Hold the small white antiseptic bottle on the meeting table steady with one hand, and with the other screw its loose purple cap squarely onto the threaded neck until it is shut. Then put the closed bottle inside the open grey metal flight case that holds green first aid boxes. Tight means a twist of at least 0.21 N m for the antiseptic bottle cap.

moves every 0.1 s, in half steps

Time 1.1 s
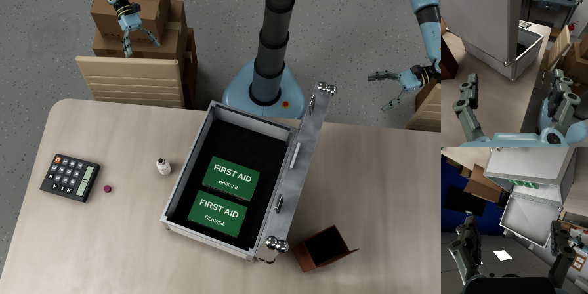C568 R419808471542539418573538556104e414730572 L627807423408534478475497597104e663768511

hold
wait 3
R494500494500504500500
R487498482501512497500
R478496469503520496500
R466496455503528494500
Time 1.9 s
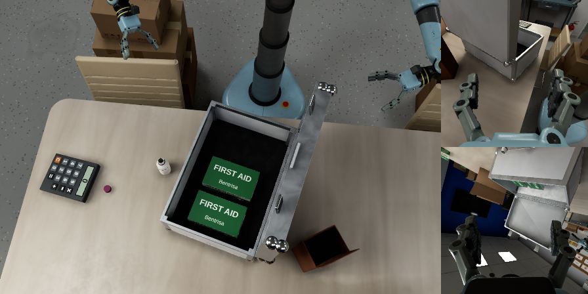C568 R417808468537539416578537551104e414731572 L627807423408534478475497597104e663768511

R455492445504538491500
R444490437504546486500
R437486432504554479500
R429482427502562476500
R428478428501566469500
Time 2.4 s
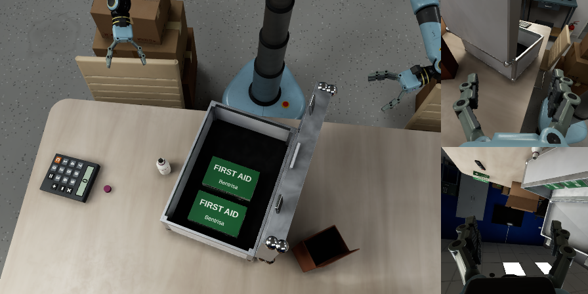C568 R403805452506539408596523516104e417739569 L627807423408534478475497597104e663768511

R428476433500570463500
R431474435497574458500
R440472442496576452500
R450472448494576448500
R464472456492574445500
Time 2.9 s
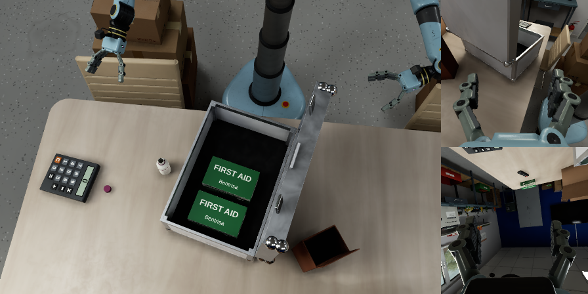C568 R387798437465544417588486456104e422752560 L627807423408534478475497597104e663768511

R479472463491572443500
R495470471493568442500
R511470475494564444500
R525470479493560447500
R536470482495554450500
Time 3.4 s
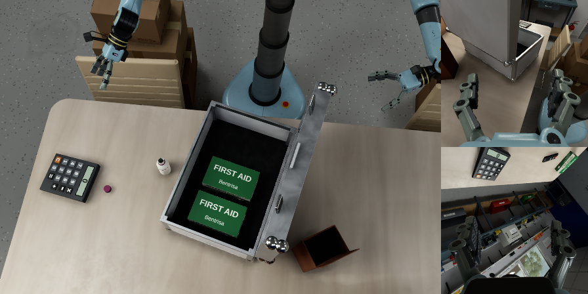C568 R386791430449561440534450420104e429761542 L627807423408534478475497597104e663768511

R541468484497548454500
R545466486498542460500 L501498502
R545468491498536464500
R543470494501528469500
R535474497502522476500
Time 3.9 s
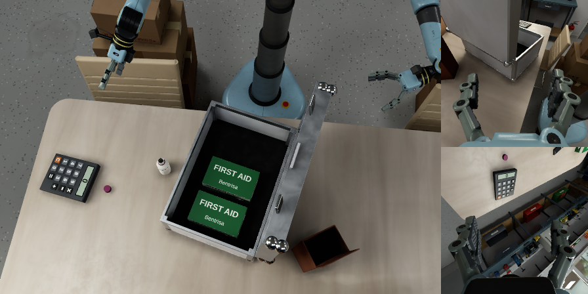C568 R397784426454577456485444418104e434763527 L627807423408534478475497597104e663768511

R527480499502516483500
R520488498500510488500
R509492500501506493500
R503496501
R501498502500500500500
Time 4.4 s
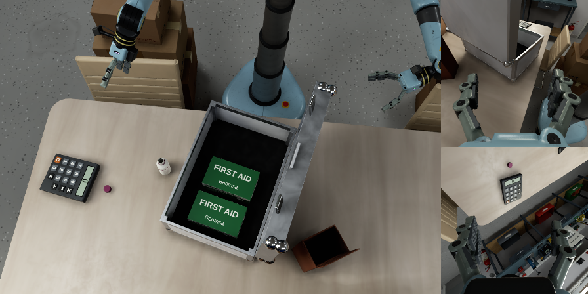C568 R402780426458582461473447420104e436762522 L627807423408534478475497597104e663768511

hold
R500500500
R497500499 L499498498
R492494491496508497500 L499484478498500501500
R484484479490516494500 L496466452495498503500
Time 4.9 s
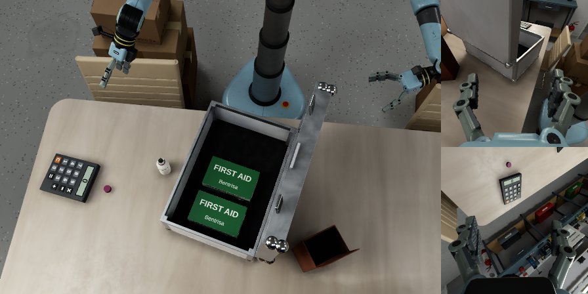C568 R401779425457581460470446421104e436762521 L627805420408533478475497597104e663768510

R474476466485526490500 L494442423491498505500
R467470457481532486500 L489426407490498506500
R462462448476538481500 L485412400489498504500
R461456444473544481500 L483406404490498506500
R465452442470546480500 L482398411490498506500
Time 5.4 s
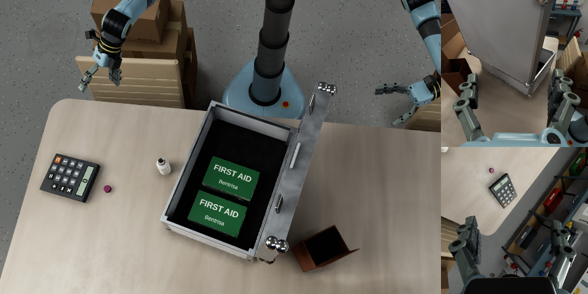C568 R392771412456580459440440447104e438756508 L623785397407526474474504596104e656763491

R468448440469546478500 L482394416490500506500
R471444441469546478500 L477390423490500506500
R477440442470544475500 L476386429491502508500
R484440443470544475500 L474382437492502507500
R487436445472542475500 L475378443491504505500
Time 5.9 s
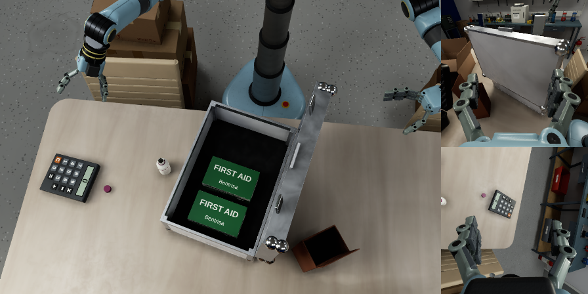C568 R386757397456578456416447491104e441743492 L617757379405518474475511596104e649748471

R495434446472542475500 L473378451491504505500
R500430447473540476500 L472374458490504506500
R507428450473538476500 L470372467491506505500
R511426455475536475500 L469370474491508505500
R516424459476534477500 L469368481493508504500
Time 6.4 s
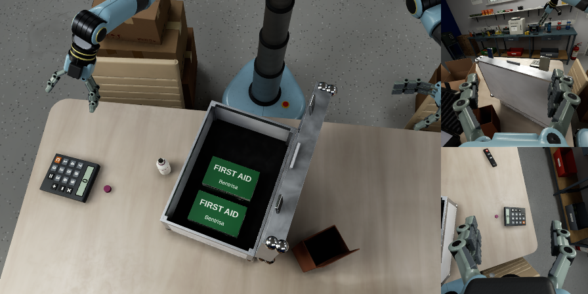C568 R387740384458577453410469531104e446723479 L610725369403512478480517597104e642729458

R520424461477530479500 L465370487492508502500
R523424467477528479500 L467368494492508502500
R525424470479528480500 L467368502492508502500
R526430476483524482500 L466370510492508502500
R528438480485520486500 L468376516491508500500
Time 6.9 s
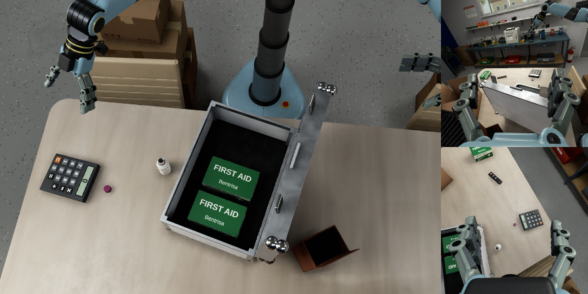C568 R393722376459576450417492555104e451702473 L601692369402509485487523596104e637707452

R522450486487514489500 L473396517493508499500
R516462491490510490500 L481420515495506498500
R508478498494506494500 L490454510
L496480505498502501500
hold
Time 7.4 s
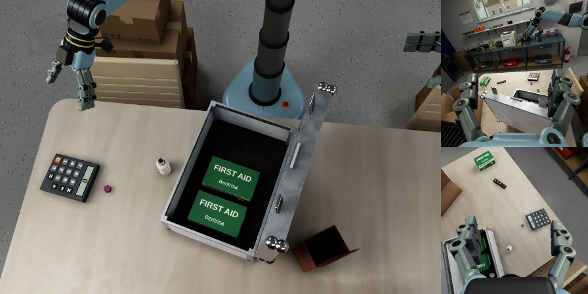C568 R395716374460575448421500561104e453694472 L598678371401509488491526596104e634694452

hold
hold
L499500503
R499504503 L499504503
R500512500e500506500 L501512502e500512500
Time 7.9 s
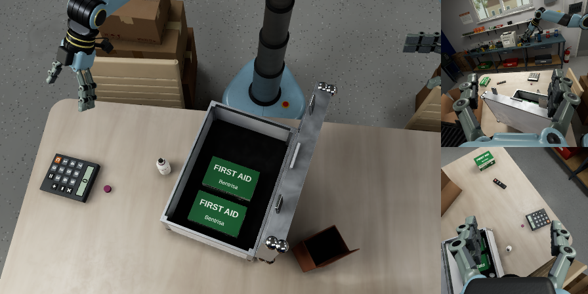C568 R395716374460575448421500561104e453694472 L598679371401509488491526596104e634695452

R500520500e500512500 L501520502e500516500
R501526502e500522500 L501528502e500526500
R501530502e499534498 L499530503e499534498
R501538502e499540498 L499536503e501540497
R501544502e499548498 L501544502e500546500
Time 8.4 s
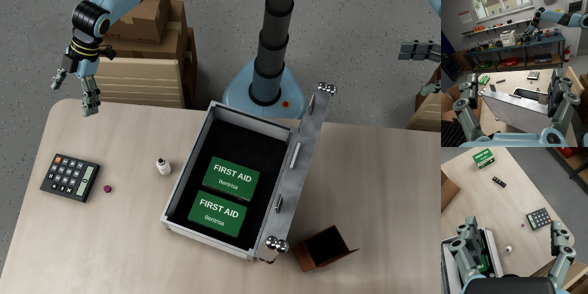C568 R396724374460575448421500561104e453701473 L598687371401509488491526596104e634702452

R501552502e499556498 L500552500e500554500
R500556500e499562498 L500556500e502562499
R498556501e499566498 L499558503e501566497
R499554503e499560498 L501554502e502560499
R499552503e499556498 L501550502e500554500
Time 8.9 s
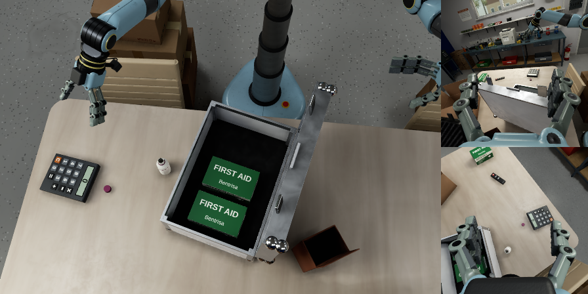C568 R395738374460575448421500561104e453716472 L598700371401509488491526596104e634717452

R501546502e500548500 L499544503e500548500
R501544502e500548500 L499544503e500548500
R501544502e500548500 L499546503e500548500
R501546502e500548500 L501546502e500548500
R501546502e500550500 L501548502e500550500
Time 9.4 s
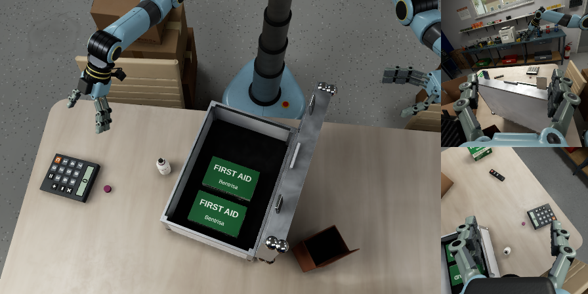C568 R396751374460575448421500561104e453729472 L598714371401509488491526596104e634729451

R501546502e499552498 L501548502e502552499
R501548502e499554498 L501548502e501554497
R498550501e499554498 L501548502e501554497
R498550501e499554498 L499550503e501556497
R499550503e499556498 L498552501e501556497
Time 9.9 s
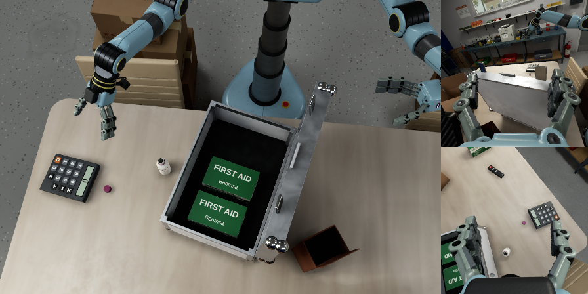C568 R395762374460575448421500561104e453743472 L598725371401509488491526596104e634743451

R501546502e499554498 L500548500e501552497
R501540502e499546498 L501538502e501544497
R501542502e499546498 L501540502e501548497
R499542503e499546498 L499540503e499546498
R498544501e499550498 L500544500e501552497
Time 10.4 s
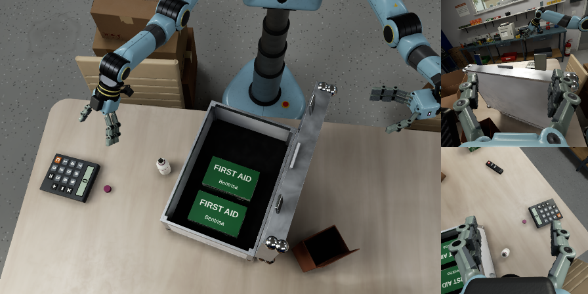C568 R395775374460575448421500561104e453756471 L598737371401509488491526596104e634756451

R500544500e499554498 L501544502e501554497
R501548502e498558497 L501548502e501558497
R501544502e498554497 L501544502e501554497
R501544502e500554496 L499546503e500554496
R501544502e498552497 L499544503e500554496
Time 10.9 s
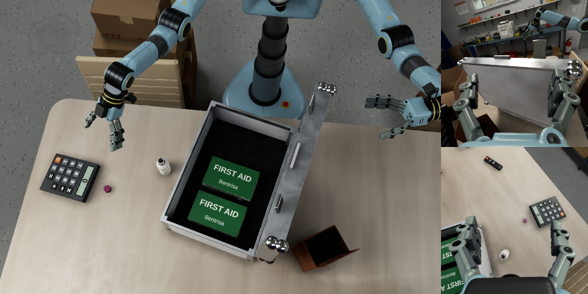C568 R395785374460575448421500561104e452769471 L598748371401509488491526596104e635770450

R501538502e498542497 L501536502e500546496
R500534500500500500500e498542497 L501534502e501542497
R501536502e498544497 L501536502e501544497
R501540502e498548497 L500540500e501548497
R500538500e498546497 L500536500e501544497
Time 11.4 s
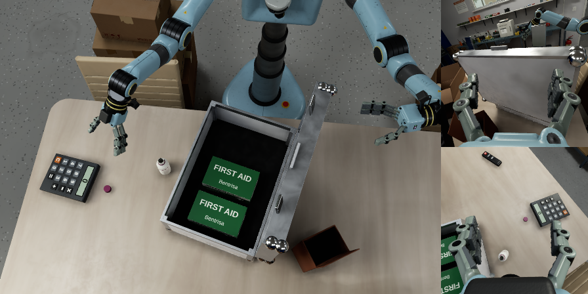C568 R396796374460575448421500561104e452781470 L598759371401509488491526596104e635782449

R498538501e498546497 L501536502e501546497
R499538503e498548497 L501538502e503550496
R501538502e498552497 L501540502e502552495
R500542500e497554495 L499542503e502554495
R501542502e497552495 L499540503e502554495
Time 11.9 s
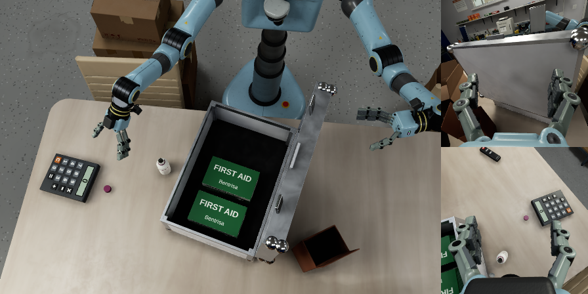C568 R395806374460575448421500561104e451794469 L598768371401509488491526596104e635794448

R501538502e498550497 L499538503e502550495
R501534502e497548495 L501536502e502546495
R501530502e497546495 L501534502e502546495
R501526502e497540495 L501526502e502540495
R498518501e498528497 L499516503e500528496
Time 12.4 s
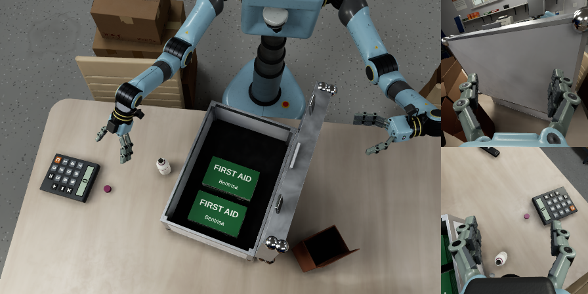C568 R396815374460575448421500561104e451806468 L598778371401509488491526596104e636806447

R499510503e499516498 L500508504e501518497
hold
R501500502
hold
hold
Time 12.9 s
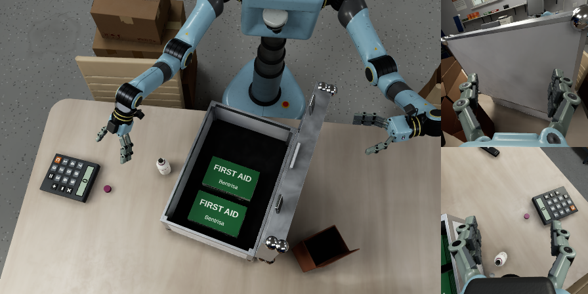C568 R396815374460575448421500561104e450808468 L598778371401509488491526596104e636808447

R500504500 L500504500
R500510500e499514498 L500510500e499512498
R500522500e498528497 L500520500e501524497
R500534500e498542497 L499534498e502540495
R500540500e497550495 L500540500501500502500e502550495
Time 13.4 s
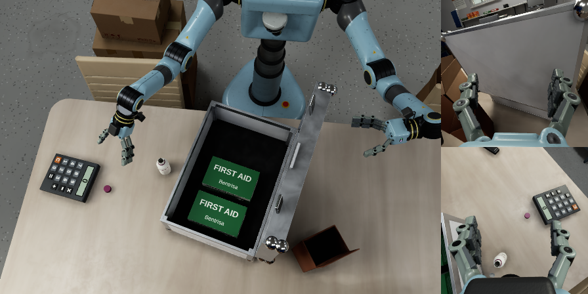C568 R396821374460575448421500561104e450812467 L598784371401509488491526596104e636813446

R499550503e495560496 L500550500e503560494
R500556500e495564496 L500554500e504562495
R500548500e495556496 L500548500e503556494
R500542500e497550495 L501542502e503552494
R499536503e496548493 L501536502500500500500e503548494
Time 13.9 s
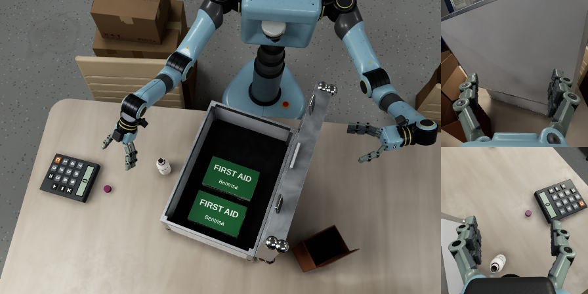C568 R396832374460575448421500561104e449827466 L598795370401509488491526596104e637828445

R499542503e496552493 L500542500e503552494
R500542500e496552493 L500542500e502550492
R500542500e496550493 L500540500e503550494
R500538500e496548493 L501538502e503548494
R501536502502500499500e496546493 L501534502e503546494
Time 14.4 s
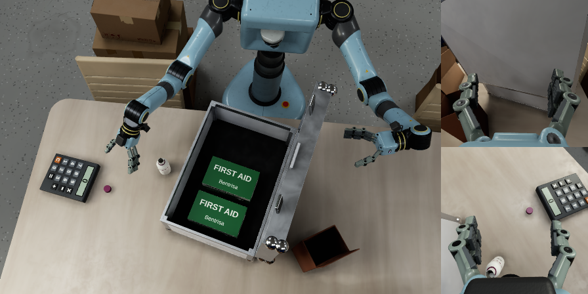C568 R395843374460575448421500561104e448840465 L598805370401509488491525596104e638840443

R501540502e496550493 L501540502e503552494
R500540500e496552493 L500540500e502554492
R500544500e494558494 L500546500e504558491
R500544500e493560492 L498544501e504558491
R499544503e493560492 L499546503e505560493
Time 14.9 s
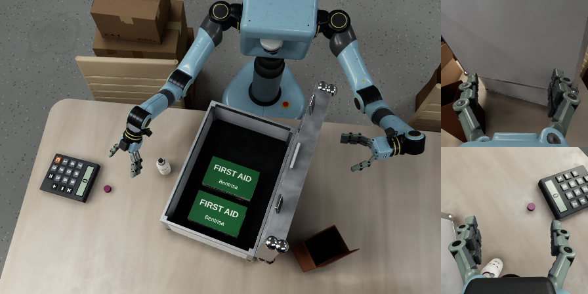C568 R396855373460576448421500561104e447854463 L598817370401509488491525596104e639854441

R499546503e494560494 L499546503e505558493
R500540500e494554494 L501540502e505554493
R500540500e495554491 L501540502e505552493
R500538500e493554492 L501538502e507552492
R499542503e492558493 L501544502e507556492
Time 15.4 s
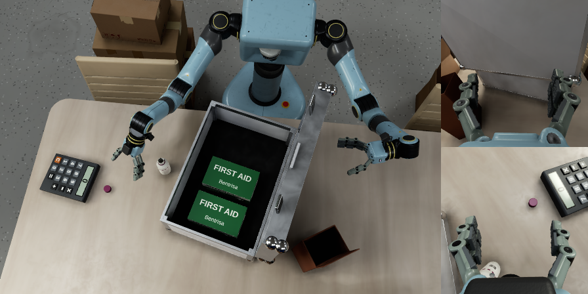C568 R395866374460576449421500561104e445868461 L598828370401509488491525596104e640869440

R501542502e492560493 L502542503e507556492
R501536502498500501500e493556492 L500536504e506554490
R499526503e492548491 L500526504e505546488
R499514503e495532491 L500514504e504532491
hold
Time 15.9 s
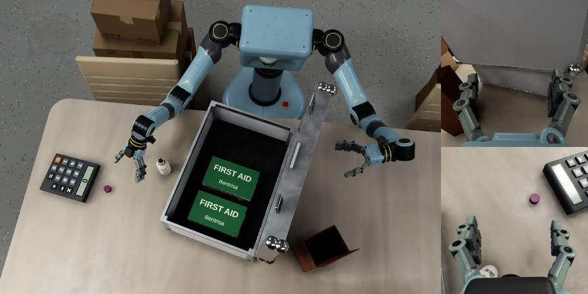C568 R395873374460575448421500561104e443881459 L598836371401509488491525596104e641881437

R501496502 L500498504
L500498504
hold
hold
hold
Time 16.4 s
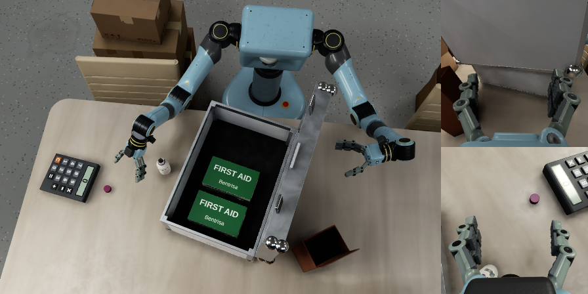C568 R395873374460575448421500561104e443881459 L598835371401509488491525596104e642881437

E500520
hold
hold
hold
hold
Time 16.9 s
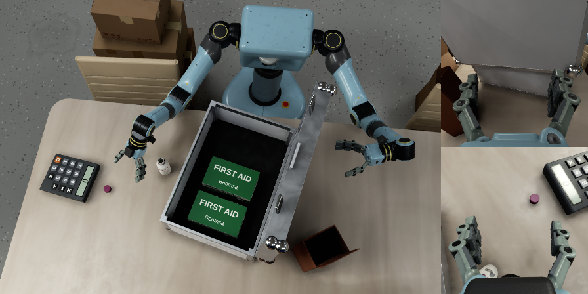C568 R395873374460575448421500561104e443881459 L598835371401509488491525596104e642881437

hold
R509480483494498501466
R520460461489494501500
R530436439482492501500 L501500502498500501500
R531426428479492503500
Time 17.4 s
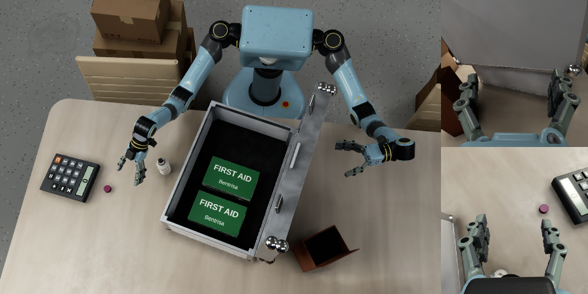C568 R399864365462570440418504558076e446876456 L598835371401509488491526596104e642881437

R513428421475494505500
R488446426478496506500
R449494458490502506500
R420542492500508504500
R403574520508514502500
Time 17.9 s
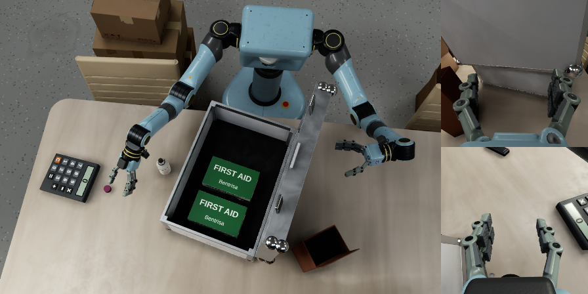C568 R392860354459563434418507557070e448861453 L598836371401509488491526596104e642882437

R404582533510514501500
R413578542510514501500
R420576545511512499500
R435562539509510500500
R453544531507508501500
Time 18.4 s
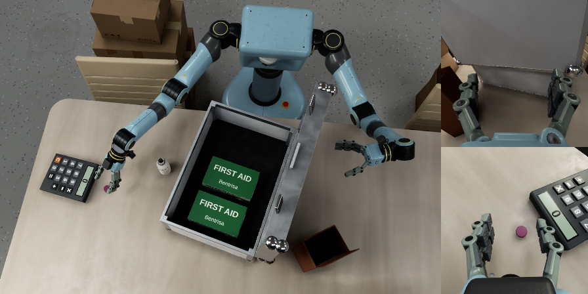C568 R372879363452568444425501566070e441863458 L598836371401509488491526596104e642882437

R476524518
hold
hold
hold
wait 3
R498498501
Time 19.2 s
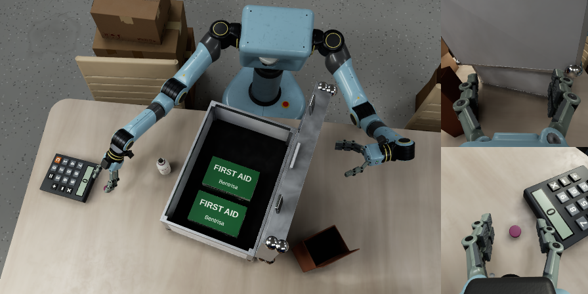C568 R368882365451569447426500568070e440863459 L598836371401509488491526596104e642882437

hold
hold
R501496502
hold
R501498502
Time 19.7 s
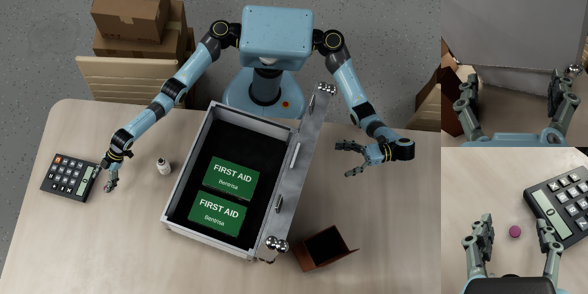C568 R368882365451569447426500568070e440863459 L598836371401509488491526596104e642882437

R509492492497498499480
R525480479495496498500
R543466467493494499500
R552460462491492500500
R549470461491492500500
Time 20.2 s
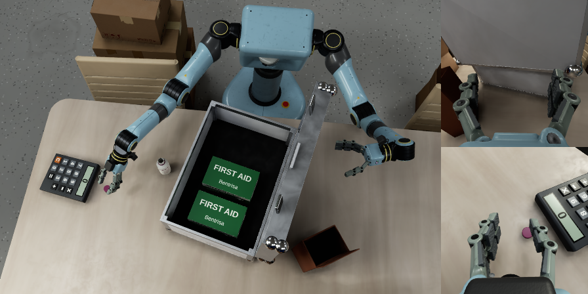C568 R376876359453567442424503565050e443861457 L598836371401509488491526596104e642882437

R544488464492492498500
R527514478
R500538500500500500500
R475556516503504501500
R464560525504504500500
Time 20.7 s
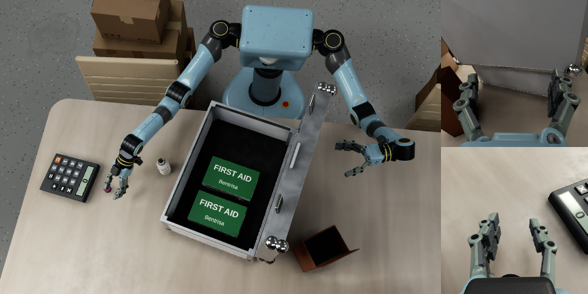C568 R379881355455566439422505563050e444866456 L598836371401509488491526596104e642882437

R462558530506506499500
R462558535507506501500
R466554533507506501500
R467550530507506501500
R474536524
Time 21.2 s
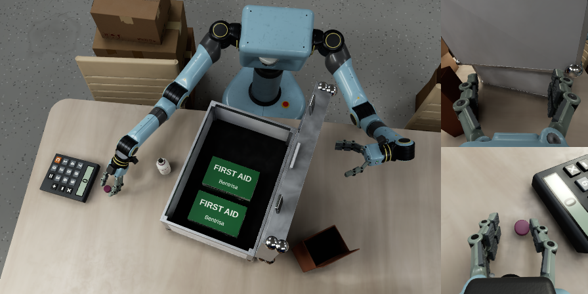C568 R370896363452569445426501567050e440873459 L598836371401509488491526596104e642882437

R487518514503502501500
hold
hold
hold
R500500500500500500477
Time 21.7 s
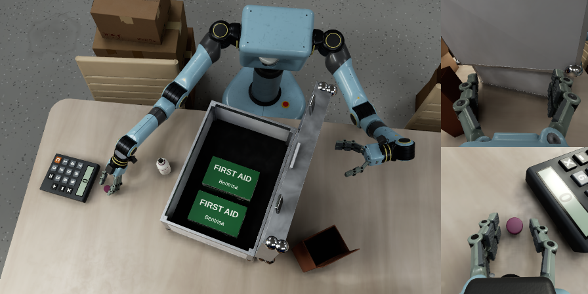C568 R368898365451569447426500567050e439874460 L598836371401509488491526596104e642882437

hold
hold
hold
R501494502
R509478504
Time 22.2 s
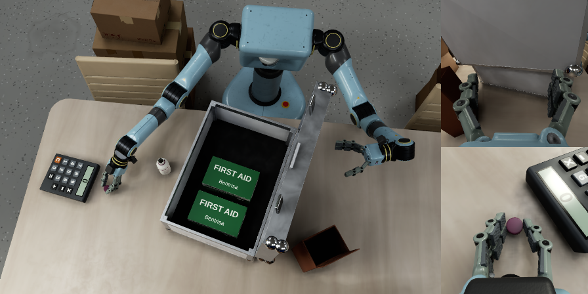C568 R369898365451569447426500567029e439874460 L598836371401509488491526596104e642882437

R520462507
R536454512
R552454515
R559454515
R559454515
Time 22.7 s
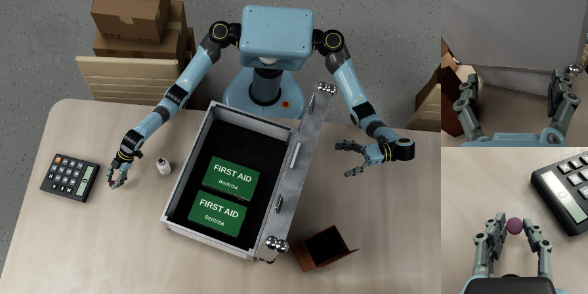C568 R377889367451569446426500567029e441881461 L598836371401509488491526596104e642882437

R552460515
R543468510
R525480507
hold
hold
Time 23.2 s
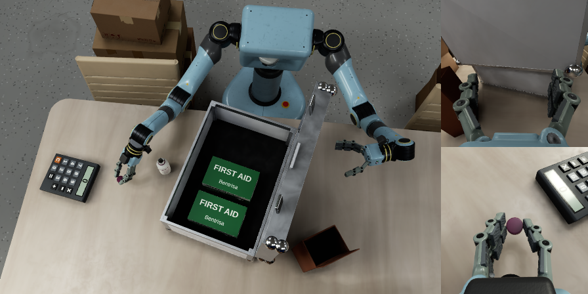C568 R387881369451569447426500568029e443884460 L598836371401509488491526596104e642882437

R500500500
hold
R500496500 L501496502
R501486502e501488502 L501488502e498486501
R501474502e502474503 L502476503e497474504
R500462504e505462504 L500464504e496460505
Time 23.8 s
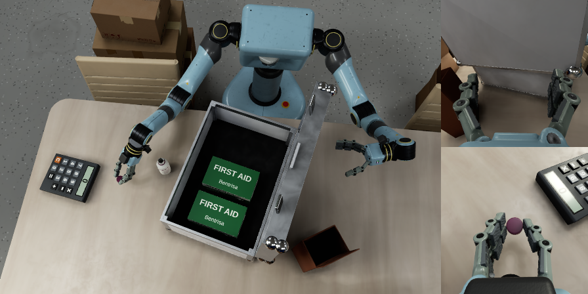C568 R387879369451569447426500567029e443881460 L598834371401509488491526596104e641879437

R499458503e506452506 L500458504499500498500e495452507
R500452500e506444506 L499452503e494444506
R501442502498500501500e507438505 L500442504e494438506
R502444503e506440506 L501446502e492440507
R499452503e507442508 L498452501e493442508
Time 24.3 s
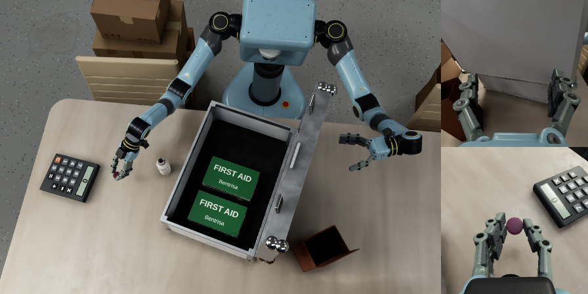C568 R387865370451569446426501567029e445867462 L598821372401509488491527596104e640865439

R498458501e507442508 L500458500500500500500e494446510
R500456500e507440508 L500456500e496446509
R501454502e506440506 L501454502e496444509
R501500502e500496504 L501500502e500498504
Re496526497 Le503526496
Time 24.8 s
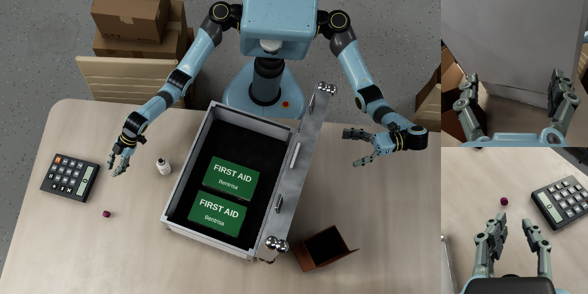C568 R387856370451568446426501567027e446854463 L598811373401509488491527596104e639853441

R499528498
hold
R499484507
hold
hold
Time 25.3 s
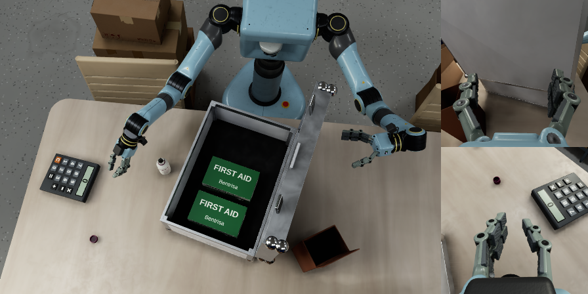C568 R386859370451569446426501568027e445858463 L598814372401509488491527596104e639856440

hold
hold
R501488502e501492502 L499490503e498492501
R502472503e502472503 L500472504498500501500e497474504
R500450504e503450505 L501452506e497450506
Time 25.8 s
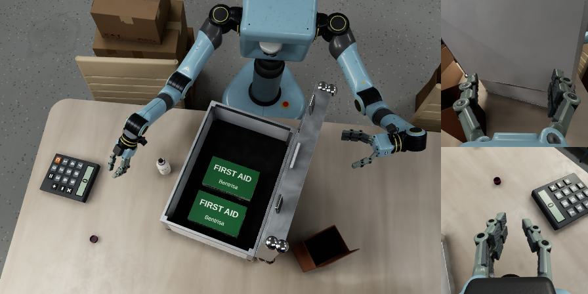C568 R386858369451569446426500567027e446856463 L598813372401509488491526596104e639855440

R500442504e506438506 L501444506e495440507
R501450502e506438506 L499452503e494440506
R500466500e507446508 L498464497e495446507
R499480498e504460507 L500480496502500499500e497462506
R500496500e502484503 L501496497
